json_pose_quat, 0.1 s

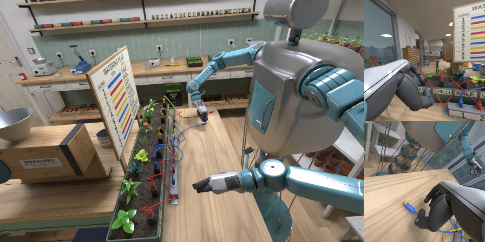R 359 -248 40, 2 1 -100, -36 93 0, 11, tips 18 29 107, 17 65 108, 6 44 74. L 443 334 170, 63 -43 -65, -76 -50 -41, 12, tips 17 -28 106, 17 -66 108, 6 -44 74. Base. Camera 481 696 652, 1 -84 -54, -100 3 -7
{"right": {"position": [0.359, -0.248, 0.040], "rotation": [0.013, -0.186, 0.983, 0.001], "gripper": 0.011, "thumb": [0.018, 0.029, 0.107], "index": [0.017, 0.065, 0.108], "middle": [0.006, 0.044, 0.074]}, "left": {"position": [0.443, 0.334, 0.170], "rotation": [0.007, 0.758, -0.498, 0.420], "gripper": 0.012, "thumb": [0.017, -0.028, 0.106], "index": [0.017, -0.066, 0.108], "middle": [0.006, -0.044, 0.074]}, "base": [0.000, 0.000, 0.000]}

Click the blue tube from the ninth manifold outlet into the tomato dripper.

{"right": {"position": [0.354, -0.251, 0.027], "rotation": [-0.013, -0.190, 0.982, -0.001]}, "left": {"thumb": [0.017, -0.027, 0.106], "middle": [0.006, -0.044, 0.073]}}
